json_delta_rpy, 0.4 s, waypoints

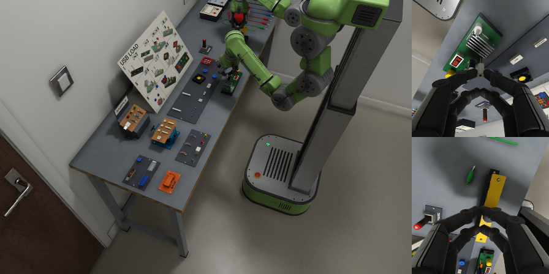R 468 -287 985, 0 0 -100, -97 -22 0, 0, tips 18 -7 146, 18 6 146, -18 6 146, -18 -8 146. L 425 20 943, 21 -30 -93, 79 61 -2, 6, tips 18 11 147, 18 -11 147, -18 -6 146, -18 6 146. Base. Camera 87 1127 1997, 22 -54 -81, -93 -37 -1

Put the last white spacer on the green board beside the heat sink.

{"right": {"position": {"x": 0.0, "y": 0.0, "z": 0.1}, "thumb": {"thumb_x": 0.0, "thumb_y": 2.7, "thumb_z": -1.1}, "index": {"index_x": 0.0, "index_y": -2.8, "index_z": -1.0}, "middle": {"middle_x": 0.0, "middle_y": -3.4, "middle_z": -1.7}, "ring": {"ring_x": 0.0, "ring_y": 3.8, "ring_z": -1.9}}, "left": {"position": {"x": 0.4, "y": 0.6, "z": -34.8}, "rotation": {"roll": 0.0, "pitch": -0.1, "yaw": 0.0}, "grip": 0.00, "thumb": {"thumb_x": 0.0, "thumb_y": -7.6, "thumb_z": -3.2}, "index": {"index_x": 0.0, "index_y": 10.8, "index_z": -4.3}, "middle": {"middle_x": 0.0, "middle_y": 7.2, "middle_z": -3.5}, "ring": {"ring_x": 0.0, "ring_y": -7.4, "ring_z": -3.5}}, "base": {"forward": 0.1, "left": 0.0, "turn_left": 0.0}}
